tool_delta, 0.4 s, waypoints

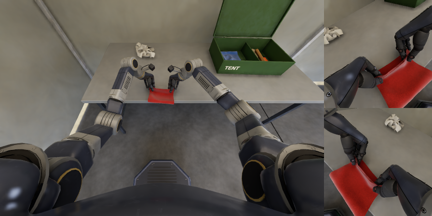R 55 547 497, -24 92 -32, -31 24 92, 0, tips 15 38 126, 21 52 126, 4 50 126, -13 47 122, -27 49 110. L -62 550 511, 24 91 -33, -31 -24 -92, 0, tips 15 -39 126, 20 -53 126, 5 -52 126, -13 -47 122, -28 -49 109. Base. Head 0 57. Camera 583, 0 84 54, 100 0 0

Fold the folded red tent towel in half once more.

R496505502502500500500t503524491i499486495m500492496r500500500 L497493501499500500500t502476491i499515495m500507496r500500500l500500500 B500500500 E501500
